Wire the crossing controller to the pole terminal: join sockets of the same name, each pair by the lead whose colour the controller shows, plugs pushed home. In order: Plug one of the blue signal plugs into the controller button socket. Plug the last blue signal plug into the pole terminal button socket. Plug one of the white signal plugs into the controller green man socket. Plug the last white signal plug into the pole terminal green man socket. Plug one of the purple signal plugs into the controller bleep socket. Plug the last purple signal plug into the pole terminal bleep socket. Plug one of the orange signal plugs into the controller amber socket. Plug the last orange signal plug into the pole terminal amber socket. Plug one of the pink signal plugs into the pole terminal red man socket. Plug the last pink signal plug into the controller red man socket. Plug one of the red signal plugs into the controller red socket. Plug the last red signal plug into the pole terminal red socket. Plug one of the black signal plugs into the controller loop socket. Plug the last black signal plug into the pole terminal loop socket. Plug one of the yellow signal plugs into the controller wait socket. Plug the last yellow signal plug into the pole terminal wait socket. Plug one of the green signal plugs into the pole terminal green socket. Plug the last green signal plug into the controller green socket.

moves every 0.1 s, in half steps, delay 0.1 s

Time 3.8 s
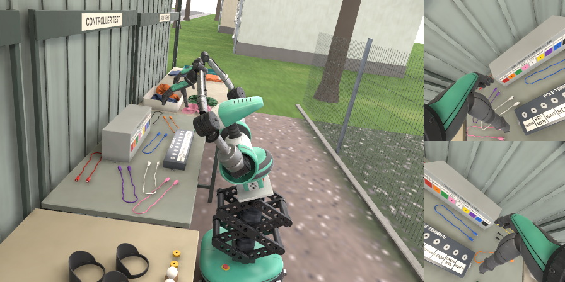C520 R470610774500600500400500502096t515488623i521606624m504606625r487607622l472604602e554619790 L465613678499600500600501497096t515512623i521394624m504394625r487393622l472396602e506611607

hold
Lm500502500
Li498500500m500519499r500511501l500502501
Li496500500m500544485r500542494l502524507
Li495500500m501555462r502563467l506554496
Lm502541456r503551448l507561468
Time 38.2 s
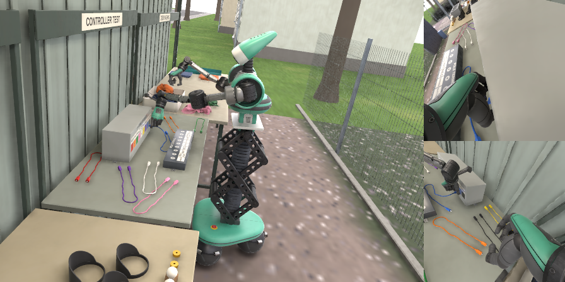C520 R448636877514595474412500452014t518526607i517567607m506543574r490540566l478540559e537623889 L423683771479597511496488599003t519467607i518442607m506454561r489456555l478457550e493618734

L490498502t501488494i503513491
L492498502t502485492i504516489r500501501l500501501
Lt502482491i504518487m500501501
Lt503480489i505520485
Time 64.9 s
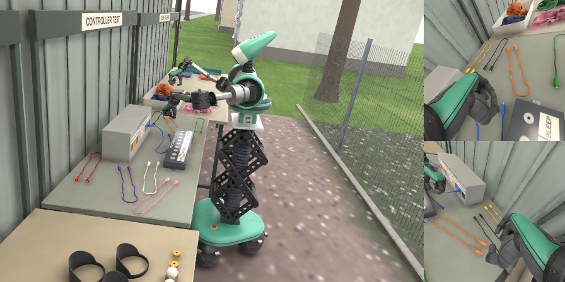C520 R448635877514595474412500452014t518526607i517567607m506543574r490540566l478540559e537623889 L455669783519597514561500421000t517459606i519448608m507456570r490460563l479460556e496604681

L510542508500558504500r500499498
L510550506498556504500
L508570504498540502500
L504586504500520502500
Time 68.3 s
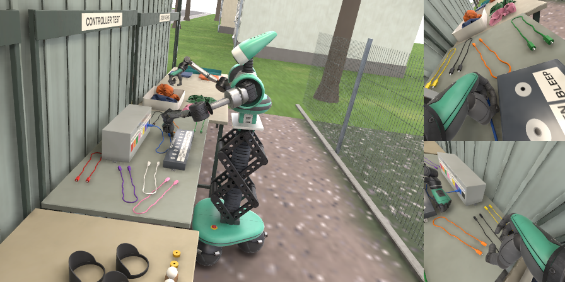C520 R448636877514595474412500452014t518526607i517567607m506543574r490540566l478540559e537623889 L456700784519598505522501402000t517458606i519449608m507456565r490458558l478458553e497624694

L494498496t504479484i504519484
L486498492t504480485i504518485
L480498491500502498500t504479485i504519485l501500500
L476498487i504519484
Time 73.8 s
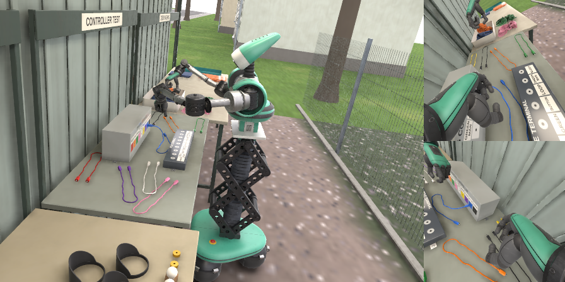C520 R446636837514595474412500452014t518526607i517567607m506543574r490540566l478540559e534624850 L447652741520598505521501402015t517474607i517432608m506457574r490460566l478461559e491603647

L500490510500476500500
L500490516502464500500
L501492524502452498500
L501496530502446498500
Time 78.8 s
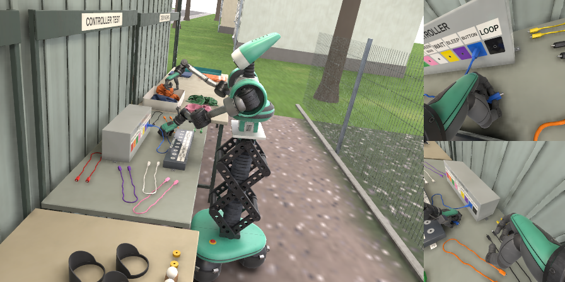C520 R446636837514595474412500452014t518526607i517567607m506543574r490540566l478540559e534624850 L445700780489596526592501539002t518467605i519443606m507457571r490460563l479460557e499635697

Lt501484492i503516492m500500497r500500497l500500498
Lt501484491i503517491m500500497r500500497l501499498
Lt502481488i504519488m500500497l501499498
Lt502479486i504521486m500500497r500499497l500499498
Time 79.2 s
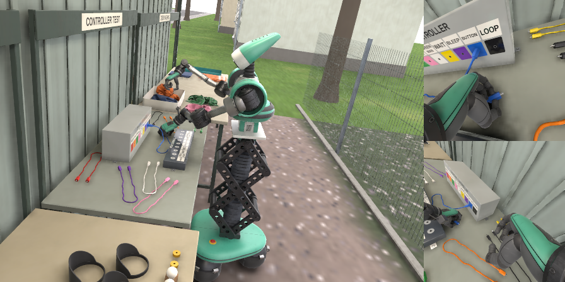C520 R446635837514595474412500452014t518526607i517567607m506543574r490540566l478540559e534624850 L445700780488596526592501539001t518466606i519442607m507457567r490460560l479460554e499635697

Lt503476484i505523484l500500498
Lm500499498l500499498
Lr500499499
Lm500499499l500499499
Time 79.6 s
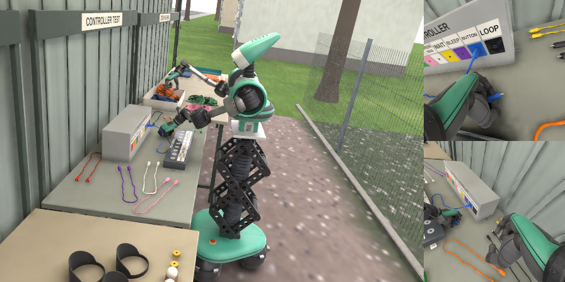C520 R446636837514595474412500452014t518526607i517567607m506543574r490540566l478540559e534624850 L445700780488596526592501539001t518466606i518442607m507456564r490459557l479459551e499635697

L500500498
L500488498m500499499r499499499
L500470498
L498438500t502480487i504520487r499499499
L498410498t502485490i504516490m500499498r500499498l500499499
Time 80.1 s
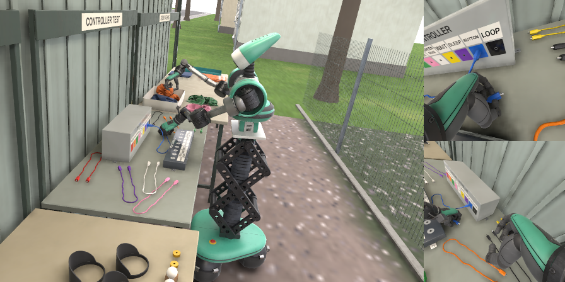C520 R446636837514595474412500452014t518526607i517567607m506543574r490540566l478540559e534624850 L445696780489596526592501539002t518466606i518442607m507455562r490458556l478458551e498633695

L500388496496504502500t501489493i502513493e472460483
L500378494490510506500t502486492i503515492m500500499r500499499e468448485
L500372492480518513500t502484490i502517490m500501501r500499500l500501500e468440489
L500374490471524519500t504481488i499519488l500501501e472438493
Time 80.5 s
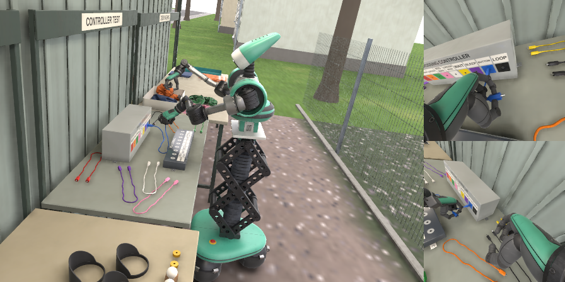C520 R446635837514595474412500452014t518526607i517567607m506543574r490540566l478540559e534623850 L445676779487596524593504536002t516465606i523443608m507454561r490457555l478457550e493627692

L502380484465530523500t504479486i503521486r500500501e472432491
L501386478463532523500t504477484i505523484m500500501e475430483
L501396474463534525500e477428477
L501406472463534525500l501500500
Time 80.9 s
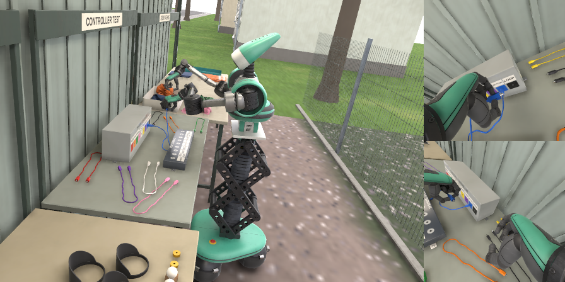C520 R446636837514595474412500452014t518526607i517567607m506543574r490540566l478540559e534623850 L445648774473596503596527510002t517466606i519443607m507455562r490457556l478458551e486609688

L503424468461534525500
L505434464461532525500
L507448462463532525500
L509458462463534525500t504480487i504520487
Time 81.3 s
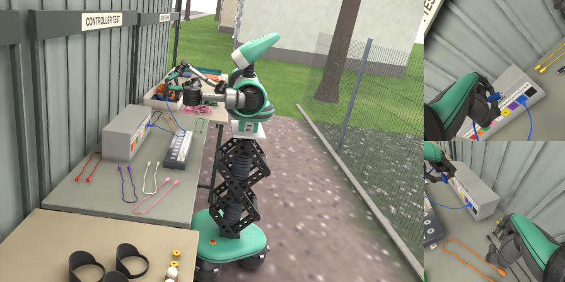C520 R446636837514595474412500452014t518526607i517567607m506543574r490540566l478540559e534624850 L445634768456589487589541481001t517465606i519443607m507455563r490457556l478458551e484600683

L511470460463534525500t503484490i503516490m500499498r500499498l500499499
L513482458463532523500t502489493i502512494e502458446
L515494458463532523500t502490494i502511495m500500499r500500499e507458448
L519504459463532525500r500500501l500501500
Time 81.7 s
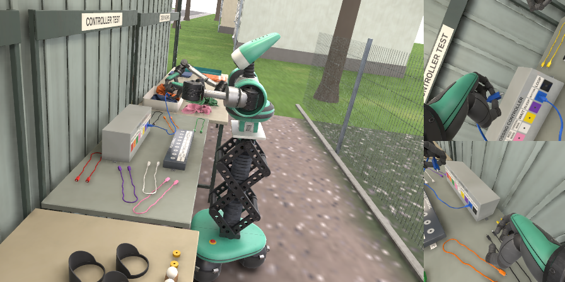C520 R446636837514595474412500452014t518526607i517567607m506543574r490540566l478540559e534624850 L446627758435572477570546446003t518466606i518442608m507454561r490456554l478457550e484589669

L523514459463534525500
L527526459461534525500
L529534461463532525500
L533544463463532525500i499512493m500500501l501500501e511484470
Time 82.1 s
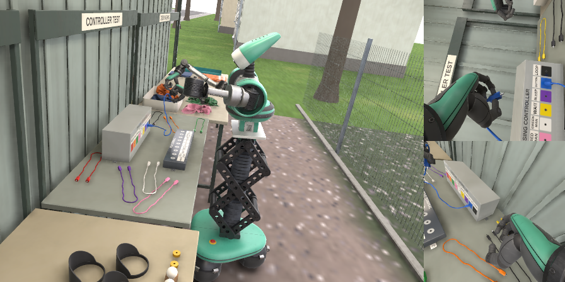C520 R446636837514595474412500452014t518526607i517567607m506543574r490540566l478540559e534623850 L451629749417552478545538419002t518466606i521442608m507455561r490456555l477458550e487584659

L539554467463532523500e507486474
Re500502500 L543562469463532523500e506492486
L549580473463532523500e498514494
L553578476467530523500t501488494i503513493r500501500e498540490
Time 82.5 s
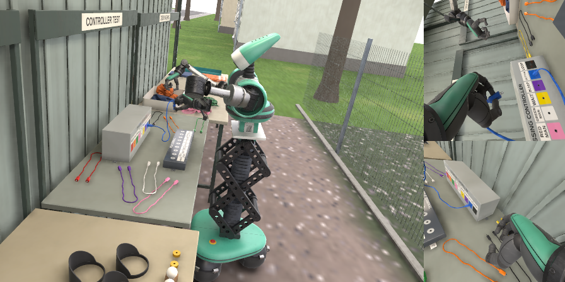C520 R446636837514595474412500452014t518526607i517567607m506543574r490540566l478540559e534623850 L458641743406531488519520404002t519466606i518442608m507455562r490456556l478458551e488583656

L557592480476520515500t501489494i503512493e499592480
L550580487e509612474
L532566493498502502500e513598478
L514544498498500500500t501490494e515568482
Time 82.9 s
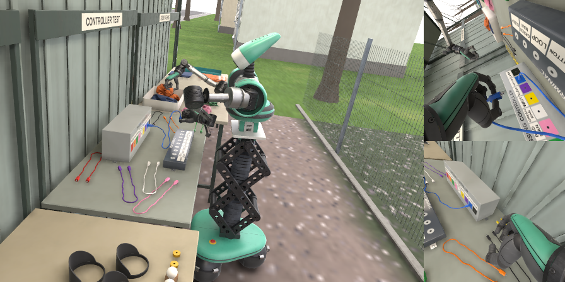C520 R446635837514595474412500452014t518526607i517567607m506543574r490540566l478540559e534623850 L468656740402521496506508400002t518466606i524443608m507455562r490457556l478458551e488598653

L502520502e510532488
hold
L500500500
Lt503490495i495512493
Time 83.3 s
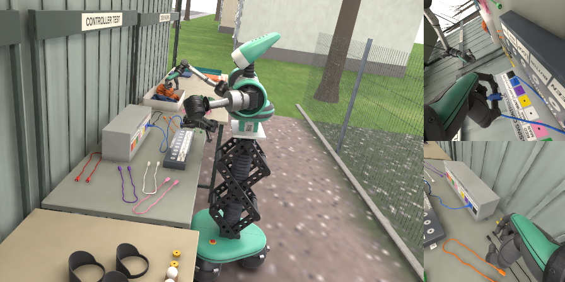C520 R446635837514595474412500452014t518526607i517567607m506543574r490540566l478540559e534623850 L470662740402521496505507400001t517466606i526443608m507455562r490457556l478458551e490607650

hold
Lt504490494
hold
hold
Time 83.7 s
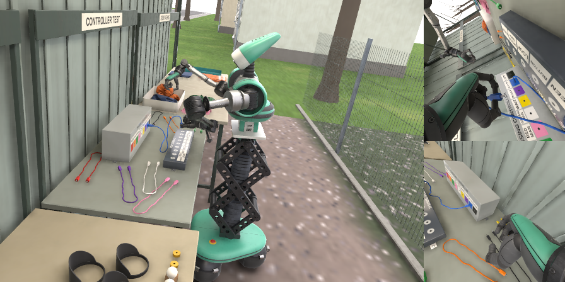C520 R446636837514595474412500452014t518526607i517567607m506543574r490540566l478540559e534623850 L470662740402521496505507400001t518466606i527444608m507455562r490457556l478458551e490607650

Lt505489494i495512492
Lt504491495i494510493
Lt503494496i496508495
Lt499495497i501505498
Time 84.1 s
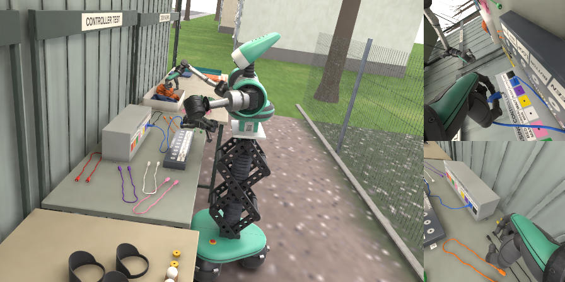C520 R446636837514595474412500452014t518526607i517567607m506543574r490540566l478540559e534623850 L470662740402521496505507400002t521466606i518442608m507455562r490457556l478458551e490607650

Lt498496498
Lt498497498i501504498
hold
Lt499498498i501504498m500500501
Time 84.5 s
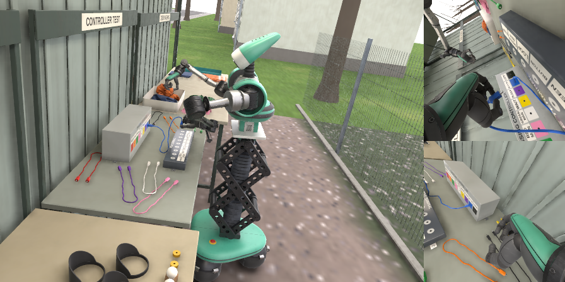C520 R446636837514595474412500452014t518526607i517567607m506543574r490540566l478540559e534623850 L470662740402521496505507400003t520467606i518442608m507455562r490457556l478458551e490607650

hold
Lm500501502r500500501l500500501
Lt499496498i501506498m500501502r500501502l501501502
Lt499492496i501509496
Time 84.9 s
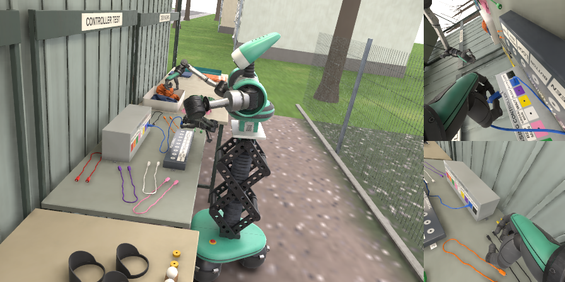C520 R446636837514595474412500452014t518526607i517567607m506543574r490540566l478540559e534623850 L470662740402521496505507400003t520467606i519441608m507455564r490457556l478458551e490607650

Lt500489494i502512493l501500500
Lm500500499r499499499l500499499
Lt500488494i502512494
Lr500499498
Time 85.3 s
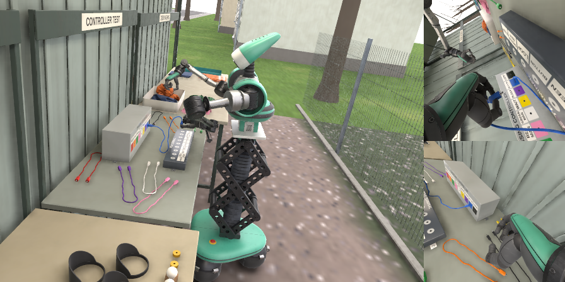C520 R446636837514595474412500452014t518526607i517567607m506543574r490540566l478540559e534623850 L470662740402521496505507400002t519466606i518442607m507456564r490458558l479459552e490607650

Lm500499499
hold
hold
L500508500
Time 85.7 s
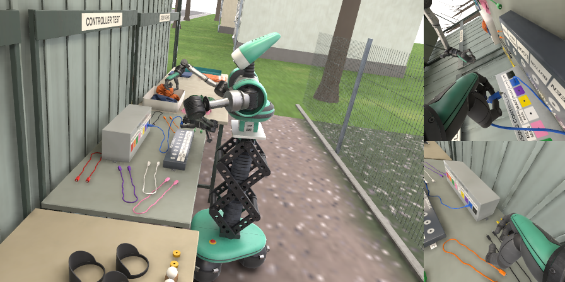C520 R446636837514595474412500452014t518526607i517567607m506543574r490540566l478540559e534623850 L470662740402521496505507400003t519466606i518442608m507455563r490457556l478458551e490607650

L498518500498502498500e506516494
L498532500494502498500e512532488
L496542500492502496500e516540486
L496548502492504496500e518542487
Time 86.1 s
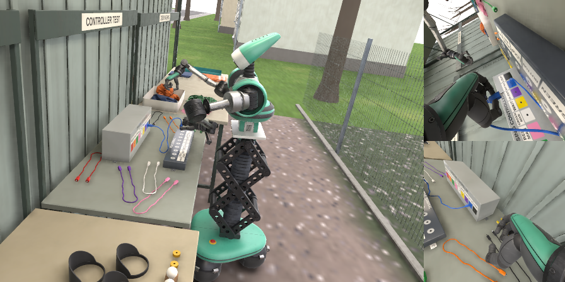C520 R446636837514595474412500452014t518526607i517567607m506543574r490540566l478540559e534624850 L470667740402522496505504400003t519466606i518442608m507455563r490457556l478458551e491611649

L496548500492504496500e518538487
L498538500492502498500e516532492
L498530500496502498500e514524494
L498522500
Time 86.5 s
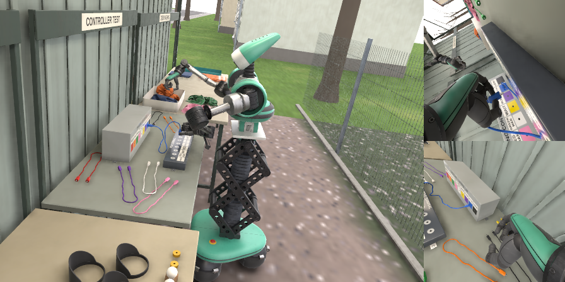C520 R446635837514595474412500452014t518526607i517567607m506543574r490540566l478540559e534624850 L469676740403524497503498400003t519466606i518442608m507455563r490457556l478458551e495619647

L500518500
L502510500
hold
hold
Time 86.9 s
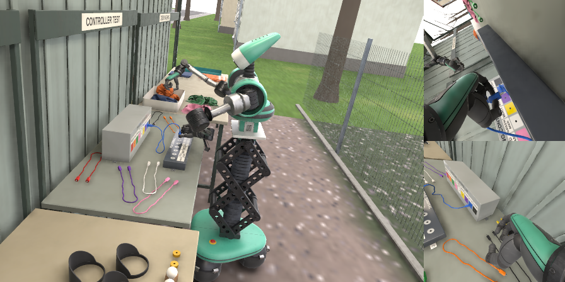C520 R446636837514595474412500452014t518526607i517567607m506543574r490540566l478540559e534624850 L469679740403524498502498400003t519466606i518442608m507455563r490457556l478458551e496621647

hold
hold
hold
L500504500502498498500
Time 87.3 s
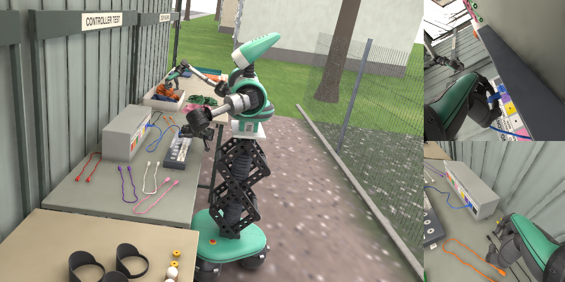C520 R446636837514595474412500452014t518526607i517567607m506543574r490540566l478540559e534624850 L469679740403524498502498400003t519466606i518442608m507455563r490457556l478458551e496621647

L500508500504498496500
L500510500504498496500
L500510500
L502510500502500500500
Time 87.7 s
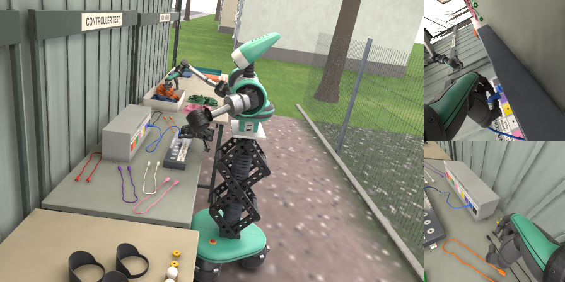C520 R446636837514595474412500452014t518526607i517567607m506543574r490540566l478540559e534624850 L469681740404527497504501400003t519466606i518442608m507455563r490457556l478458551e496623647

L502510500e510516496
L502512498e514520492
L502516496t501486492i503515491e516520490
L502520494t502483490i504517489
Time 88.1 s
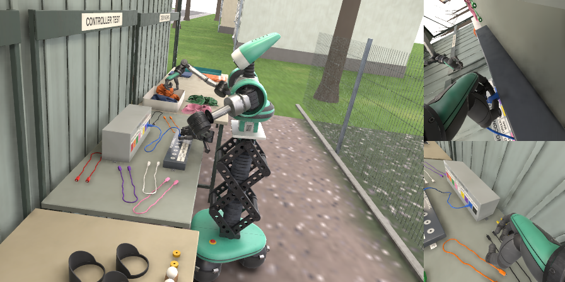C520 R446636837514595474412500452014t518526607i517567607m506543574r490540566l478540559e534624850 L469683740404526497503501400003t518466606i518442608m507455563r490457556l478458551e498625646

L502522492t502481489i504519488
L502524492t503479487i505522485
L502524490t504478486i506524483
L500518490t504477485i506525481
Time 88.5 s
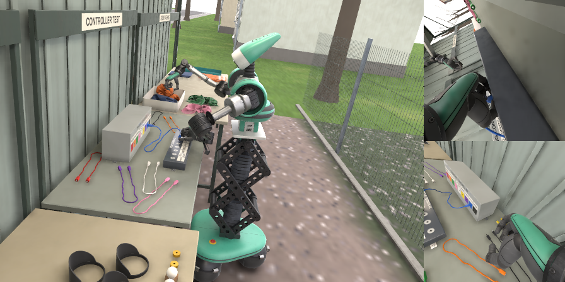C520 R446636837514595474412499452014t518526607i517567607m506543574r490540566l478540559e534624850 L469685740403526498503502400001t516464605i518442608m507455563r490457556l478458551e499627646

L500518490i506525482
hold
hold
L500504496t504483490i504520487
L500494500t501494497i501508496
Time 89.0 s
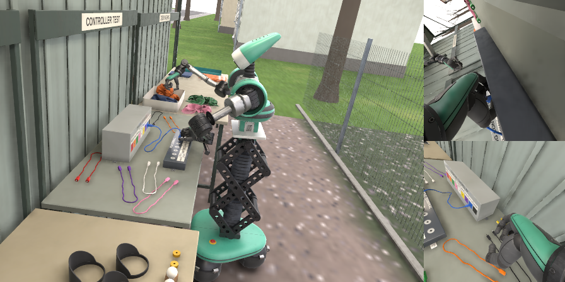C520 R446636837514595474412499452014t518526607i517567607m506543574r490540566l478540559e534624850 L469685740403526498503502400001t516464605i518441608m507455563r490457556l478458551e500627646

L498494502t500501500i500501500
Li500499500
L498496500t499502500i500499500
Lt499502499i500499499
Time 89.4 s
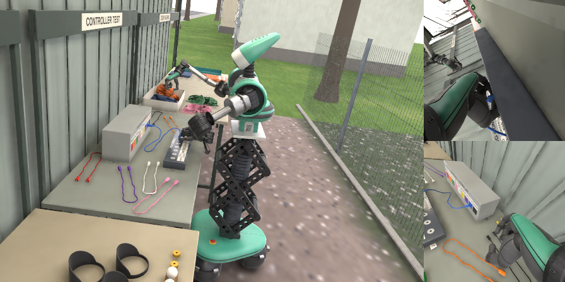C520 R446635837514595474412500452014t518526607i517567607m506543574r490540566l478540559e534624850 L469684740404527497503501400004t516466605i518439609m507455563r490457556l478458551e499627646

Lt499506500i499494499m500501502r500501501l500501501
Lt500508502i499493499m500501505r500500503l500500503
Lt501506501i500495499m500500506r500502506l500502505
Lt501501501i500499500m500500506r500501503l500501503
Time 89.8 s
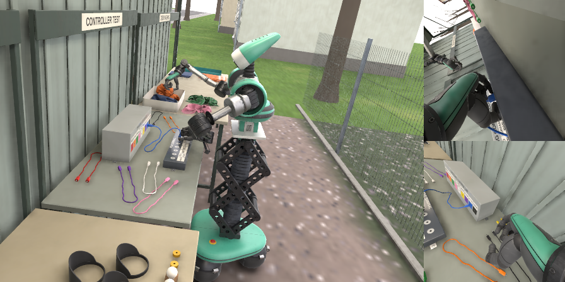C520 R446636837514595474412500452014t518526607i517567607m506543574r490540566l478540559e534624850 L469684740404526497503501400013t516473606i517433608m507456566r490457558l478459553e499627646

L504498500t501498500i500501500m500500505r500503504l501502504
L512492500m500501505r500501505
L516482498502498498500l501501503
L504456496506494490500r500500502e496478486
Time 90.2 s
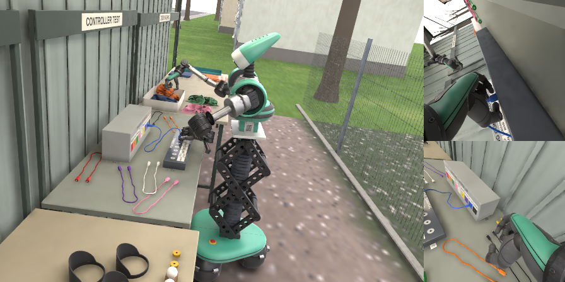C520 R446636837514595474412500452014t518526607i517567607m506543574r490540566l478540559e534624850 L471683740404527497503501400012t517472606i517434608m507456573r490460564l479461558e499627646

L484434492511490480500r500500501l500500501e493460476
L462424487517484470500l500500501e495448466
L447428479523478461500e501446460
L443434470525476457500e509444456
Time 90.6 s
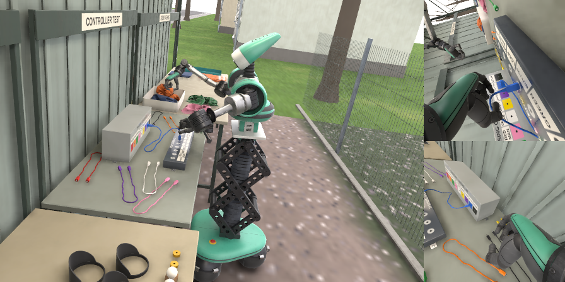C520 R446636837514595474412500452014t518526607i517567607m506543574r490540566l478540559e534624850 L466671738410543492514509401011t517472606i517434608m507456574r490460566l479461559e499620641

L449440461525478457500e517444450
L453446453525478457500e523446449
L456454447525476457500t500503500i500497500e527448453
L458460441525476457500t500504500
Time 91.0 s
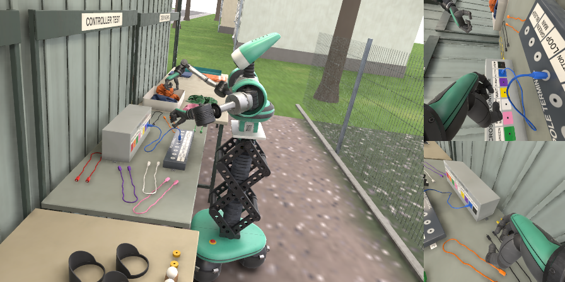C520 R446636837514595474412500452014t518526607i517567607m506543574r490540566l478540559e534624850 L456660729430570488534519408012t517472606i517434608m507456574r490460566l479461560e502609631

L462466435525476457500
L464474429525478457500
L468480427525478457500
L470486423525476457500
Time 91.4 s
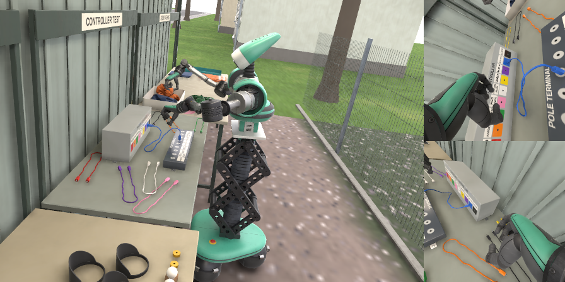C520 R446636837514595474412500452014t518526607i517567607m506543574r490540566l478540559e534624850 L448653714459591495558521421017t517476606i517431608m507456574r490460566l479461560e513598619

L474492423525476455500
L476496421525478455500e535476477
L478502421525478455500
L480510421525476455500
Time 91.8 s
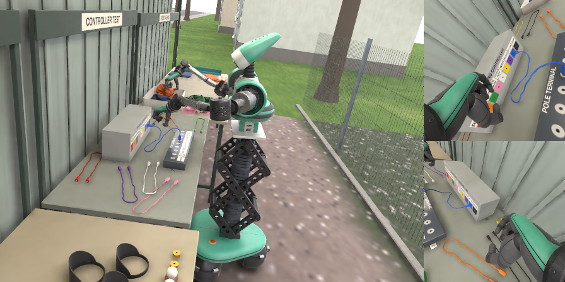C520 R446636837514595474412500452014t518526607i517567607m506543574r490540566l478540559e534624850 L444652698489599507575513436017t517476606i517431608m507456574r490460566l479461560e521594614

L484518418525478457500
L485530410521482463500
L487544402515486474500
L489562402510492484500
